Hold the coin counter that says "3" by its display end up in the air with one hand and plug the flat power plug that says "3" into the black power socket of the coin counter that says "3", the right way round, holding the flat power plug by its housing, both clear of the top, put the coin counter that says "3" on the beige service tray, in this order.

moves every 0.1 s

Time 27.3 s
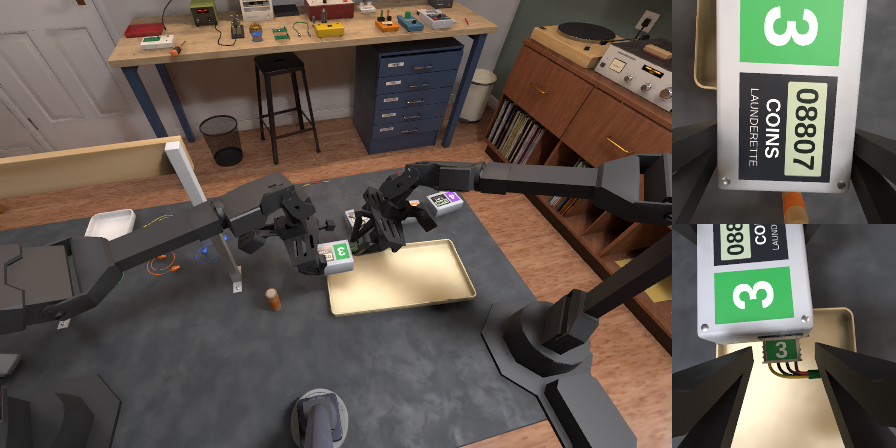C550 R509635347459590489477501597036 L488636340520598501511498401060

R503478505502500503500 L503482502
R510469507 L505485502
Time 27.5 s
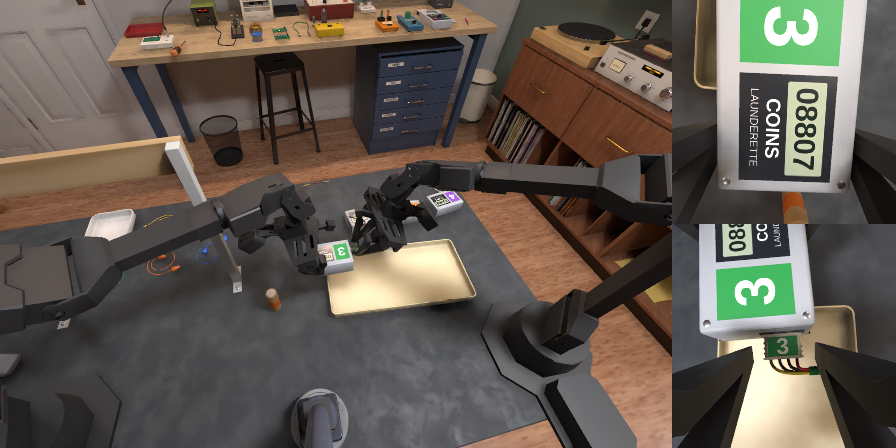C550 R510634347460591489477502597036 L488636340520598501511498401060

R516461508 L508490503503500497500
R525463507 L517498504
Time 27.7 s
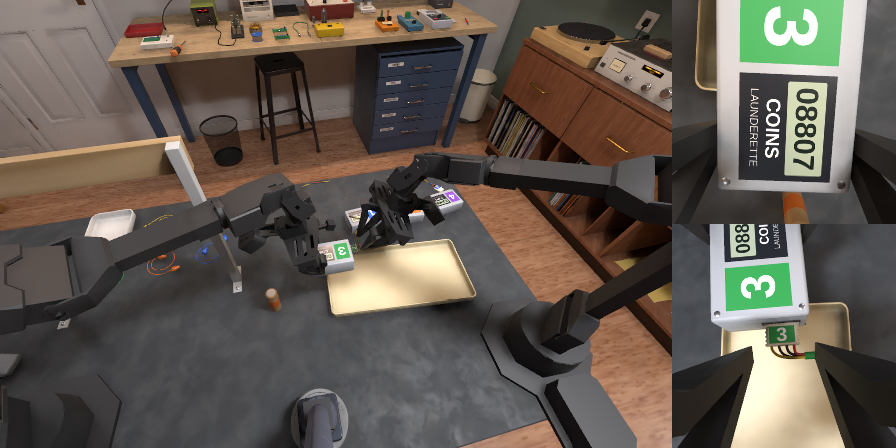C550 R513630348459591489477501597036 L489636340521598501511499401060

R531468504501500502500 L526508506504500498500
R537475503 L536518506504501498500
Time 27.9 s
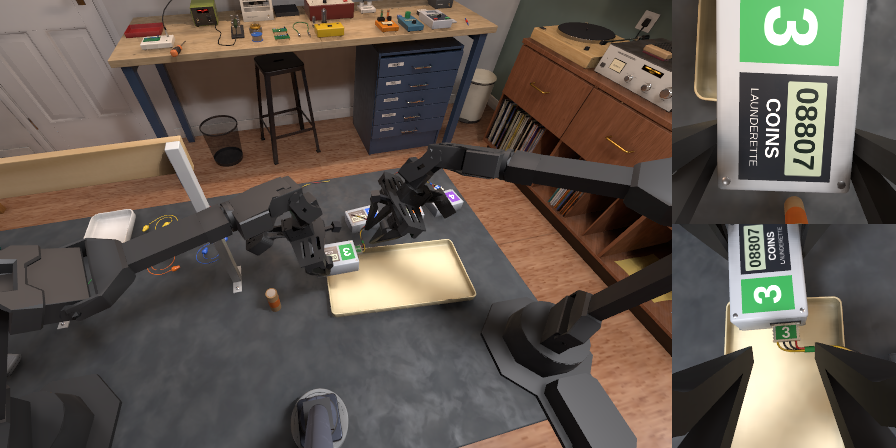C550 R518626348459590489477501597036 L492639341520598502511500401060

R540481502 L542524507505501498500
R540483502 L543527508505501498500
